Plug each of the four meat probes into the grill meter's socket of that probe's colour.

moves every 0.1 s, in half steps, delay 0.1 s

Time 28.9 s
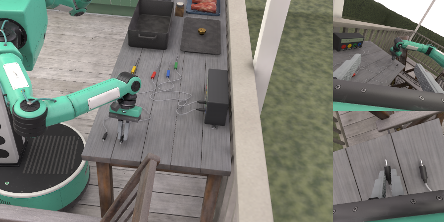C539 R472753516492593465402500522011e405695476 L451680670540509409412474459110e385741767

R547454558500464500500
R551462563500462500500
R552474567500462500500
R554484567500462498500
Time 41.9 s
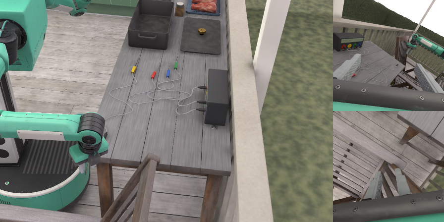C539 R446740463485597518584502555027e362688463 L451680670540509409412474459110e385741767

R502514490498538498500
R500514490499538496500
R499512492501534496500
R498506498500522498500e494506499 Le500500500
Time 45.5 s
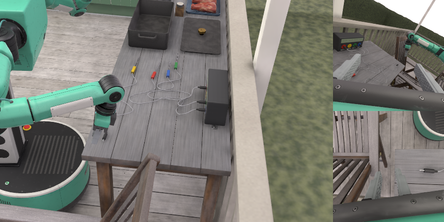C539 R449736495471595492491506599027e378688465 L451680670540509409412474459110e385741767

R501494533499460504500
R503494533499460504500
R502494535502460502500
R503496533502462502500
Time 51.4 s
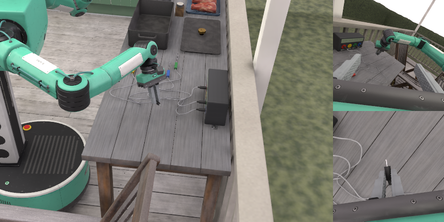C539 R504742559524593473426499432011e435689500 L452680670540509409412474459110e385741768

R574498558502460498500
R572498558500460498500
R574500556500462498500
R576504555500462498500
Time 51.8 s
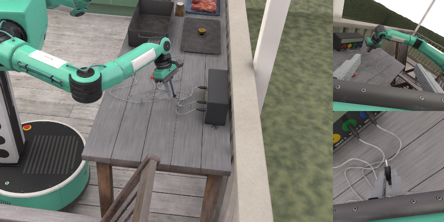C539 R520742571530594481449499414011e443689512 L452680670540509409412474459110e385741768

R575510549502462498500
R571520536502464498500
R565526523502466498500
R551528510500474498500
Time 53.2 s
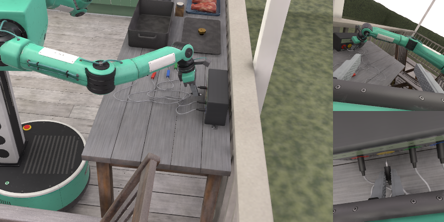C539 R545750583536593496489500401011e451694529 L452680670540509409412474459110e385741768

R498498500
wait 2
R503498496
R509496497502500502500
R512496498
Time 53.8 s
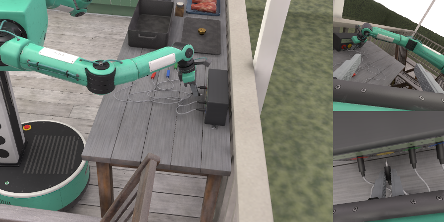C539 R546750583535593496489500401011e451694530 L451680670540509409412474459110e385741768

R512498498500500500500
R512498498
R515498496
R517498497
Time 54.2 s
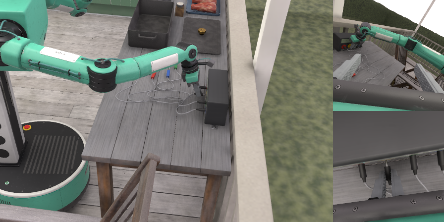C539 R549750583534594496489500401011e452694532 L452680670540509409412474459110e385741768

R521498497
R523498498
R527498496
hold
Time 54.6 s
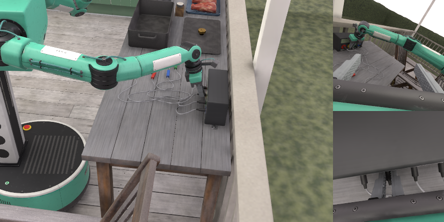C539 R552750582533594496488500401011e453694537 L451680670540509409412474460110e385741767

hold
R507498497
R498498498
R496498499
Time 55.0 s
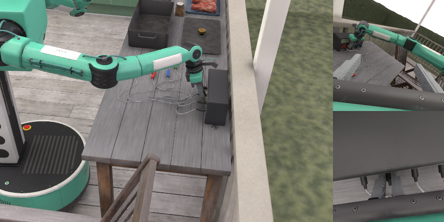C539 R552750582533594496488500401011e454695538 L451680670540509409412474460110e385741767

hold
hold
R498496502500500498524
hold
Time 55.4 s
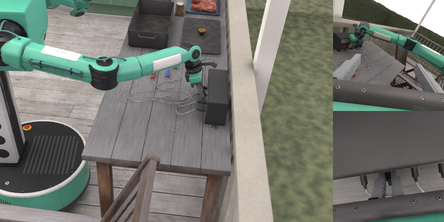C539 R552750582534594496488500401013e453694536 L452680670540509409412474459110e385741768

hold
R496498497
R496496497
R492478499
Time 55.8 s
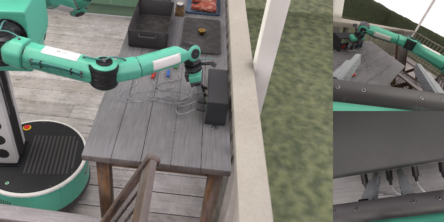C539 R552750582535594496488500401035e453694536 L452680670540509409412474459110e385741768

R484456499
R472436500
R457426501
R441424505
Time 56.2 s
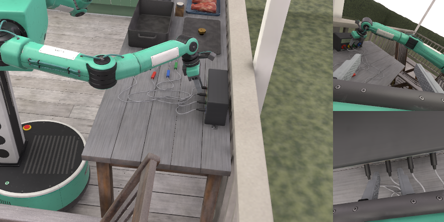C539 R548740583535594496488500401035e452690532 L452680670540509409412474460110e385741768

R428426507
R422428506500500502500
R424432506
R430438507
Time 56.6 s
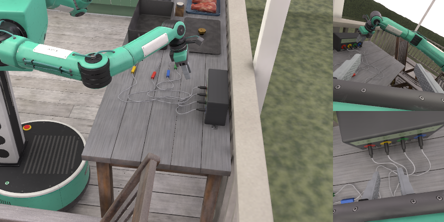C539 R533724584535594496488500401035e448683522 L451680670540509409412474460110e385741767

R436444506
R447454504
R459464502
R475480502
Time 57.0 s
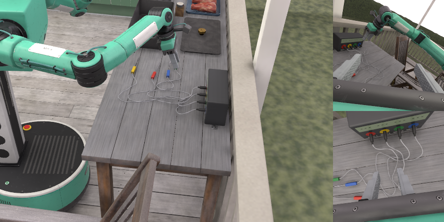C539 R521714586535594496488500401035e445677516 L451680670540509409412474460110e385741767

hold
hold
hold
hold
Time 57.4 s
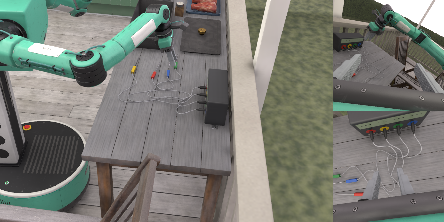C539 R519712586535594496488500401035e444676515 L452680670540509409412474460110e385741767

hold
hold
hold
hold
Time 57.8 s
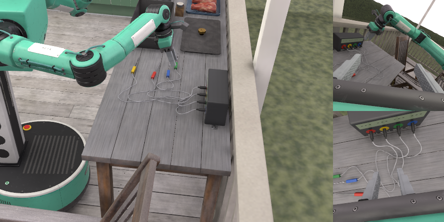C539 R519712586535594496488500401035e444676515 L452680670540509409412474459110e385741767

hold
hold
hold
hold
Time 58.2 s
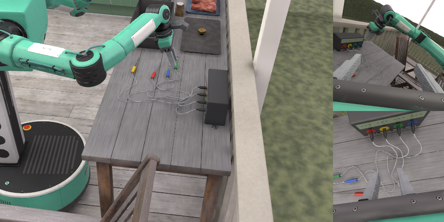C539 R519712586535594496488500401035e444676515 L452680670540509409412474459110e385741767

done
